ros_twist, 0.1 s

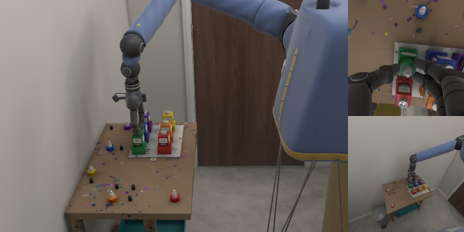R 724 -145 125, 0 1 -100, 3 -100 -1, 24, tips 0 -23 175, 15 24 177, -15 23 177. Base. Camera 412 1325 946, 9 -88 -46, -100 -7 -6

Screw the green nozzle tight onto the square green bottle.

twist: {linear: {x: 0.006, y: 0.006, z: -0.003}, angular: {x: 0.05, y: -0.06, z: -1.78}}
gripper: {position: 0.009}
thumb: {thumb_x: 0.000, thumb_y: 0.000, thumb_z: 0.000}
index: {index_x: 0.000, index_y: 0.000, index_z: 0.000}
middle: {middle_x: 0.000, middle_y: 0.000, middle_z: 0.000}
cmd_vel: {linear: {x: 0.000, y: 0.000}, angular: {z: 0.00}}
